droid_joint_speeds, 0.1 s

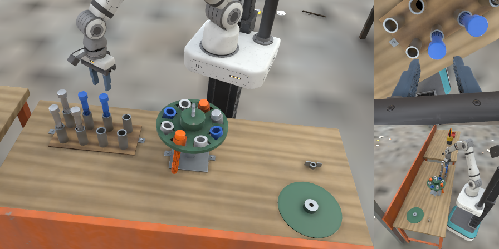R joints 30 31 103 0 47 -20, 522 -262 229, 0 0 -100, -16 -99 0, 45. Torso joints 523. Base. Camera 1255 348 992, -65 -25 -72, -41 91 4

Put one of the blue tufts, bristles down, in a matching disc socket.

[0.00, 0.13, 0.04, 0.00, -0.17, 0.00, 0.59, 0.000, 0.000, 0.000, 0.00]
